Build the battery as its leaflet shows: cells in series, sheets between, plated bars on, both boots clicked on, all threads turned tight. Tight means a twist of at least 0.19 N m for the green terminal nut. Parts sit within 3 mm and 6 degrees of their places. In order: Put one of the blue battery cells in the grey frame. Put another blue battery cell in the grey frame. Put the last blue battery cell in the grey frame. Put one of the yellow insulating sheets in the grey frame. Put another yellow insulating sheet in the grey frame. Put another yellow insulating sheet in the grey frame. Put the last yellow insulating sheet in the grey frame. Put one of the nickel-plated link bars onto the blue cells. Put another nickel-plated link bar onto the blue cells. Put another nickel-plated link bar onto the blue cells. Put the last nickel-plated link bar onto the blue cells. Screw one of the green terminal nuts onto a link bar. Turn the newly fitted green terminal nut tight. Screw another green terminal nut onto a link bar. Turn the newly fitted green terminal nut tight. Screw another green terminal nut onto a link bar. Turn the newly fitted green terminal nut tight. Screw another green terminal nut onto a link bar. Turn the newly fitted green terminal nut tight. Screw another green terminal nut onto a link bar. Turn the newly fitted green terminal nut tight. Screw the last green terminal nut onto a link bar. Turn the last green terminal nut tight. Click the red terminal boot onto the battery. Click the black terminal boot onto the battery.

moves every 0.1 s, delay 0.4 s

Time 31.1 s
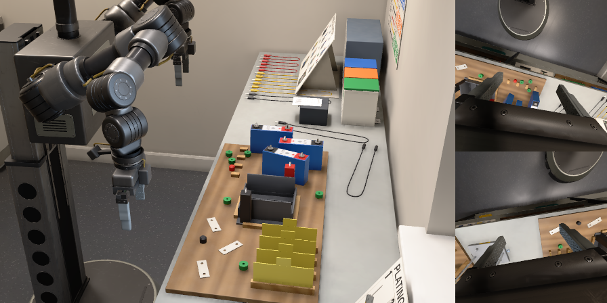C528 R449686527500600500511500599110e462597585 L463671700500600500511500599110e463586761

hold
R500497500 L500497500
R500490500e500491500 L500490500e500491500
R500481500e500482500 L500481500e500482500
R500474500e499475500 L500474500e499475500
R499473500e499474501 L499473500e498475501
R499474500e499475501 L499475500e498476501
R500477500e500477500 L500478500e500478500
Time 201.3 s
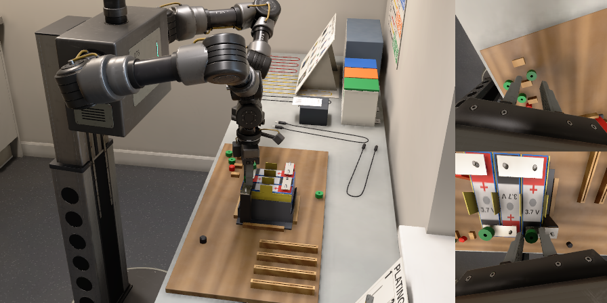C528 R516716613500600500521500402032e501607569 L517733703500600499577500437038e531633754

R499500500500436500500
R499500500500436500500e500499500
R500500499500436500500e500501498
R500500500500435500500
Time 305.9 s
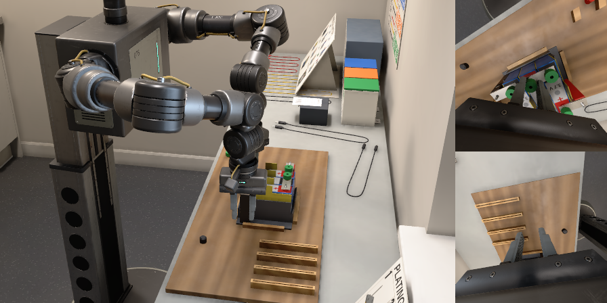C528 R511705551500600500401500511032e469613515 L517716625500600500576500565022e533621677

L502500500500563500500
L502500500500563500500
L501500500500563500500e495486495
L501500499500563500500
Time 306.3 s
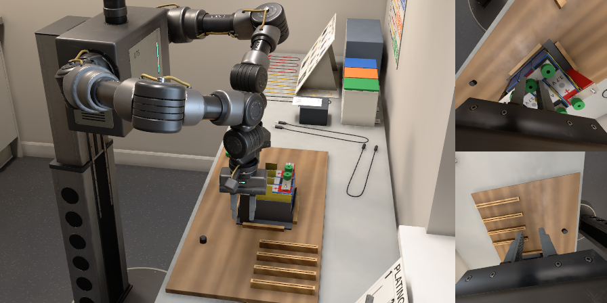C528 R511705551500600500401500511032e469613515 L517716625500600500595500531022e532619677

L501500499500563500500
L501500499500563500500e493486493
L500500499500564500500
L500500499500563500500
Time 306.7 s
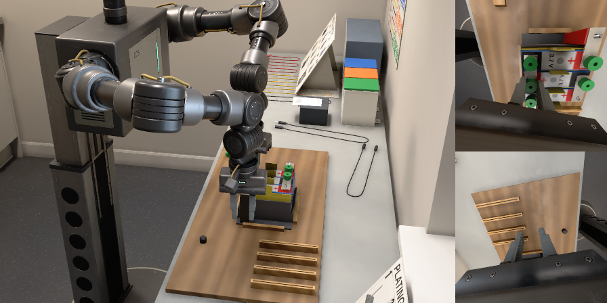C528 R511705551500600500401500511032e469613515 L518716625500600500587500450022e530613675

L499500499500563500500e496495496
L499500499500563500500e498498498
L499500499500564500500e500502499
L498500499500563500500e500501499
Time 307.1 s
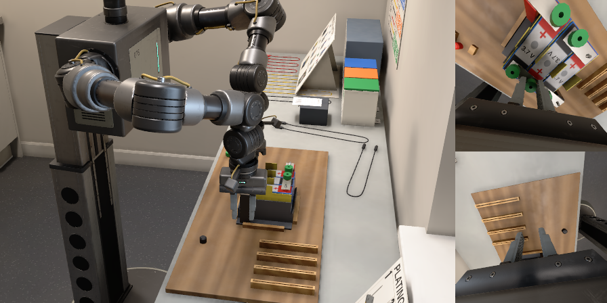C528 R511705551500600500401500511032e469613515 L518716624500600500521500402022e528608672

L498500500500563500500e501502500
L498500500500563500500
L498500500500563500500e500500500
L498500501500564500500
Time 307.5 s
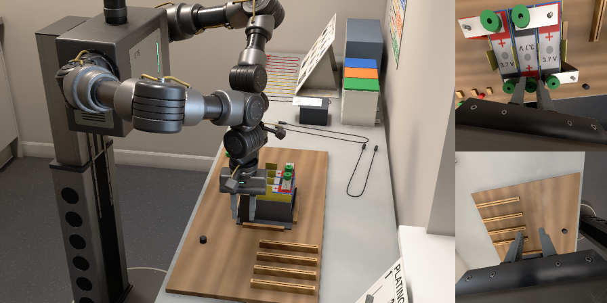C528 R512705551500600500401500511032e469613515 L518716623500600500441500419022e527607671

L498500501500563500500e501502501
L498500501500563500500
L499500502500563500500e502503502
L499500502500563500500
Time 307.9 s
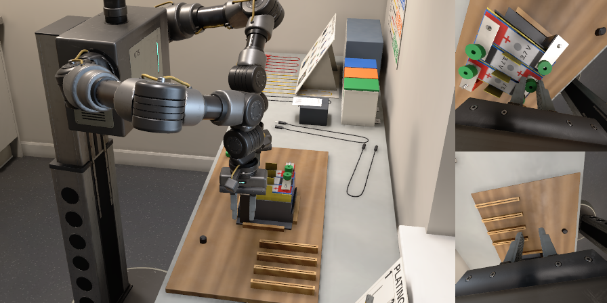C528 R512705551500600500401500511032e469613515 L517716623500600500400500491022e526606670

L499500502500563500500e503502504
L499500502500562500500
L500500502499557500500
L500500502499550500500
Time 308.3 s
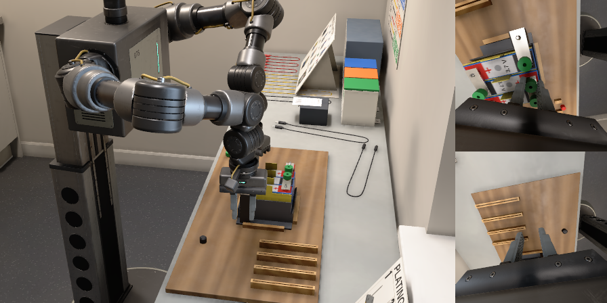C528 R511705551500600500401500511032e469613515 L517716623500600500426500568022e526606670

L500500501500531500500
L500500501500514500500
hold
hold
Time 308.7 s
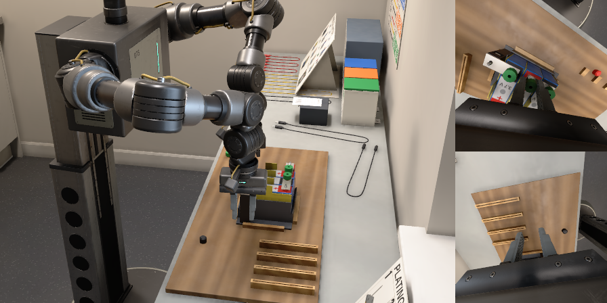C528 R512705551500600500401500511032e469613515 L517716624500600500499500600022e526605670

L500500500500482500510
L500500499500464500509
L500500499499448500500
L500500498499441500500
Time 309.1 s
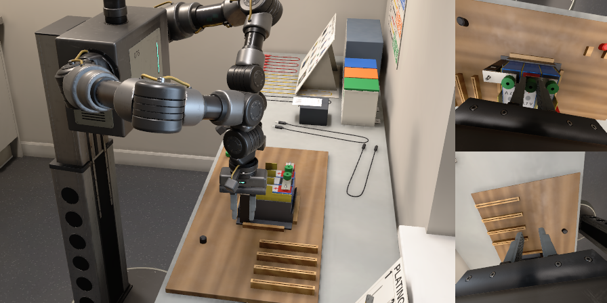C528 R512705551500600500401500511032e469613515 L517716624500600500527500596022e525604669

L501500499500437500500
L501500499500437500500
L501500499500436500500
L501500499500436500500
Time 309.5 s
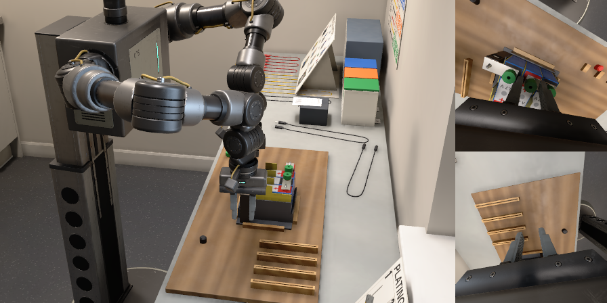C528 R511705551500600500401500511032e469613515 L517716624500600500488500599031e526606671

L502500499500436500500
L502500500500437500500e504512504
L502500500500437500500
L501500501500437500500
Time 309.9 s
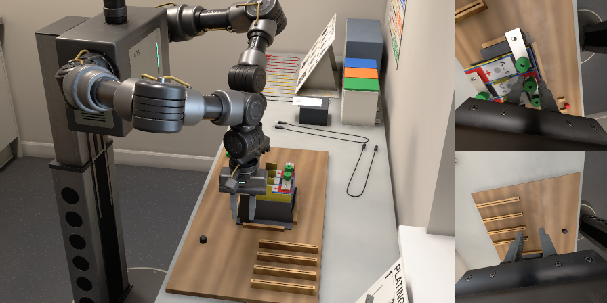C528 R511705551500600500401500511032e469613515 L517716623500600500418500558031e529612673

L501500501500436500500
L501500502500437500500
L501500502500437500500e502504503
L501500502500437500500e501499502
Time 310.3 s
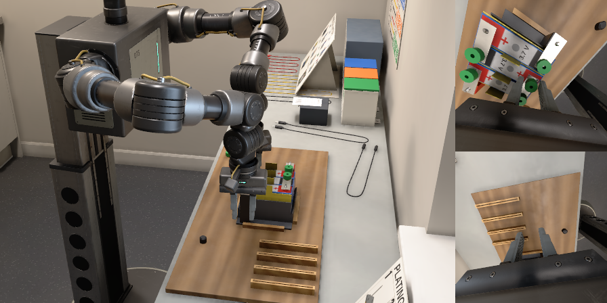C528 R512705551500600500401500511032e469614515 L518716623500600500403500477031e531618675

L500500501500437500500e500500500
L499500502500436500500e501499502
L500500502500436500500
L500500502500436500500e499496499
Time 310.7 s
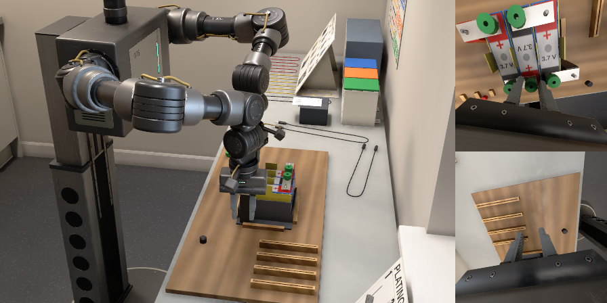C528 R512705551500600500401500511032e469613515 L518716624500600500453500412031e533623677

L499500502500437501500e499498499
L498499501500437500500e500499500
L498500501500436500500e500501500
L498501501500436500500e500502500
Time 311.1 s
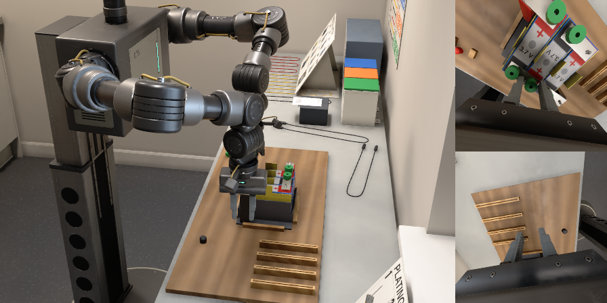C528 R511705551500600500401500511032e469613515 L518716624500600500535500406031e533622678

L498500500499437500500e499497499
L498500500499438500500e500500500
L499499500500443500500
L498500500500453501481
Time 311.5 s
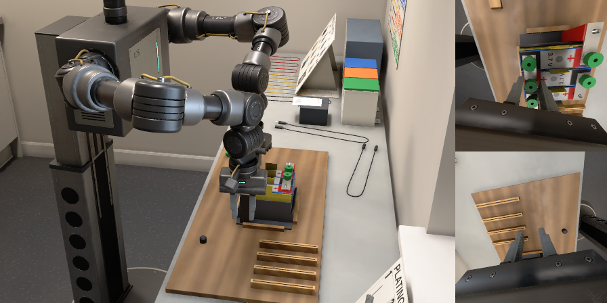C528 R511705551500600500401500511032e469613515 L518716625500600500593500464031e533622678

L500500500500486501500e500502500
L501500500500522500500
L502500500500549500500
L502500500500561500500e497487497
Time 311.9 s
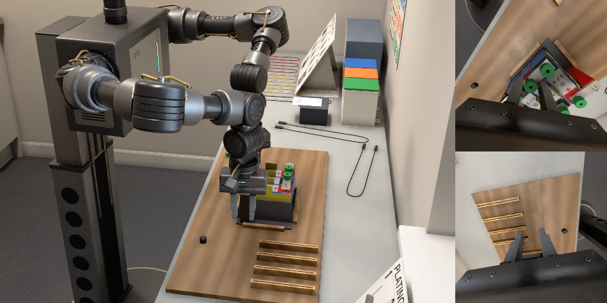C528 R511705551500600500401500511032e469613515 L517716625501600500590499544031e533622678

L502500500500565500500
L502500500500565499500
L501500499500565499500e495485494
L501500499500566499500
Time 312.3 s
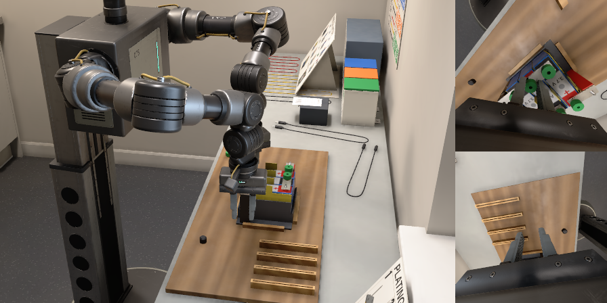C528 R511705551500600500401500511032e469613515 L517716625500600500594500533022e533622678

L501500499500565500500
L500500498500565500500e493485492
L500500498500565499500
L499500498500565499500
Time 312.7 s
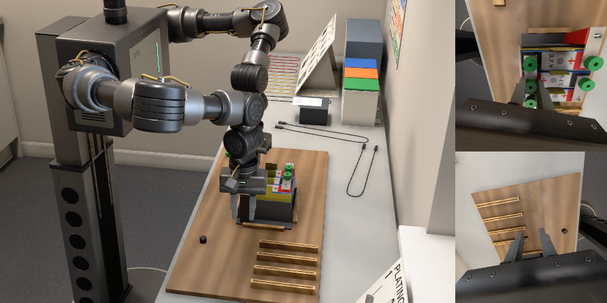C528 R512705551500600500401500511032e469613515 L518716625500600500586500450022e532616676

L499500499500565499500e492486492
L499500499500565499500e494491494
L498500499500565499500
L498500499500565500500e499500498
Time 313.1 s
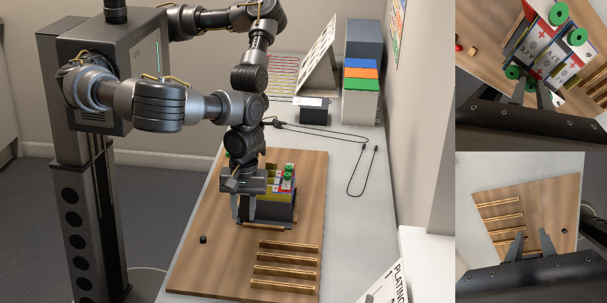C528 R512705551500600500401500511032e469613515 L518716624500600500518500402022e529611673

L498500500500565500500e500500499
L498500500500565500500e502502502
L498500501500565500500
L498500501500564500500e501501501
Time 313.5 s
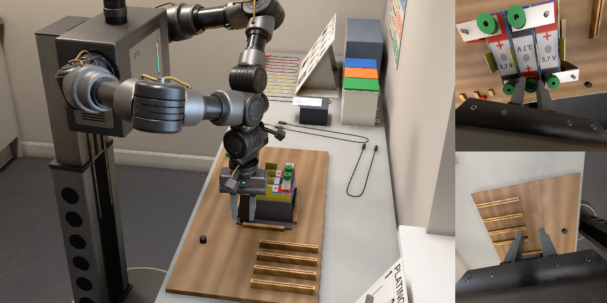C528 R511706551500600500401500511032e469614515 L518716623500600500437500423022e527607671

L498500501500565500500
L498500502500565500500e502502502
L499500502500565500500e501500502
L499500502500564500500e502502503
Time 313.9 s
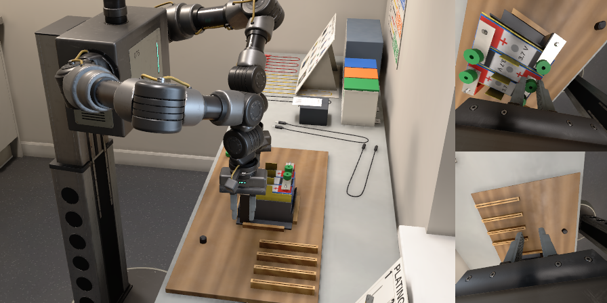C528 R511706551500600500401500511032e469613515 L517716623500600500400500498022e526607670

L500500502500565500500e500499501
L500500502500564500500
L501500502500559500500
L501500502500551500500
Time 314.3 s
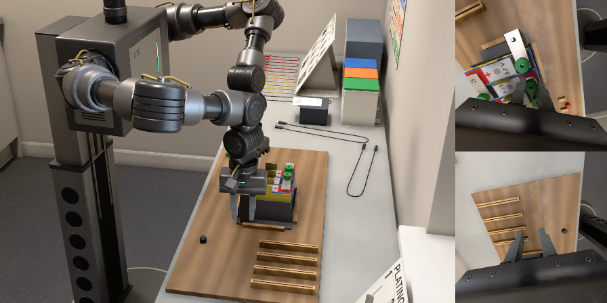C528 R511705551500600500401500511032e469613515 L517716623500600500433500575022e527607670

L501500501500532499500
hold
hold
L501500500500500500500
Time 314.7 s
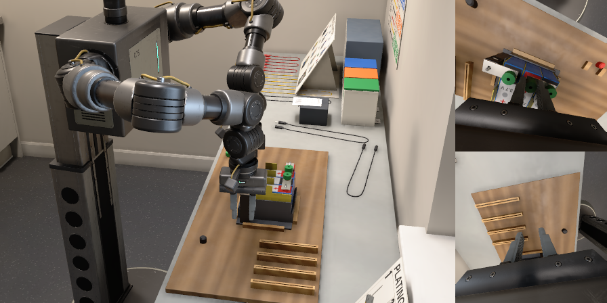C528 R511705551500600500401500511032e469613515 L516717624500600500511500599022e526605670

hold
hold
hold
L501500500500482500510
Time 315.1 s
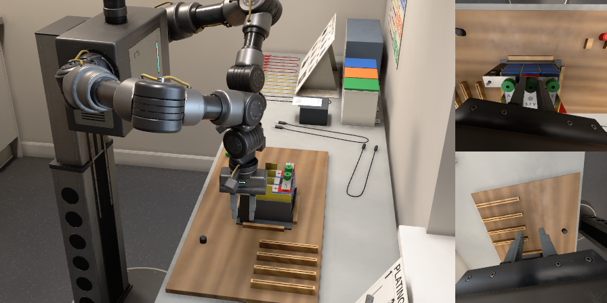C528 R511705551500600500401500511032e469613515 L517717624500600500539500592022e525603669

L501500499500463500509
L501500498499446500500
L500500498500440500500
L500500498500435500500
L500500498500435500500
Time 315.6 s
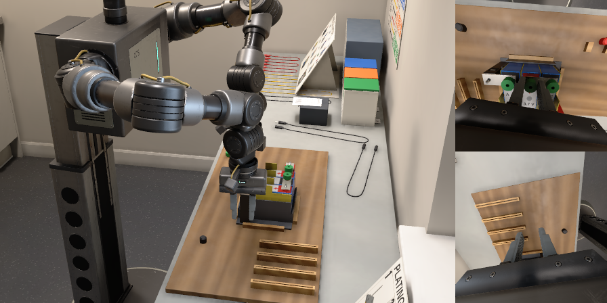C528 R511705551500600500401500511032e469613515 L517716624500600500526500597031e525604669

L500500499500435500500e506513505
L501500500500435500500
L502500500500435500500
L502500500500436500500
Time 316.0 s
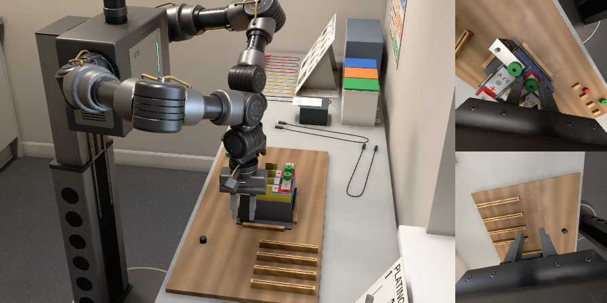C528 R512705551500600500401500511032e469613515 L517716623500600500449500586031e528609672

L502500500500436500500
L501500500500435500500e504512505
L501500501500436500500
L501500501500435500500
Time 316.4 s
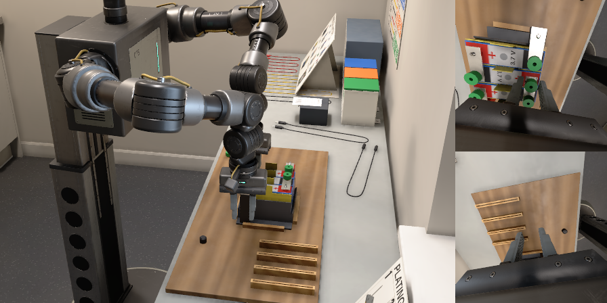C528 R511705551500600500401500511032e469613515 L517717623500600500401500516031e530615674

L501500502500435500500e503508504
L501500502500435500500e501502502
L501500502500436500500e501501502
L500500502500435500500e500497501
